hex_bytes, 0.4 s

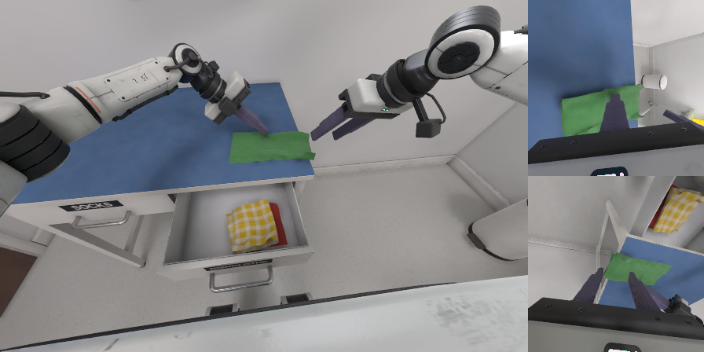R 162 297 372, -34 86 39, -93 -23 -30, 59. L -4 349 463, 66 75 11, 73 -67 13, 0. Base. Head -7 52. Camera 1148, 0 78 62, 100 0 0

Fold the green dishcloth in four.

7F87AA7E075A8335E79137D37BC72985882B67DE1F800800800800800
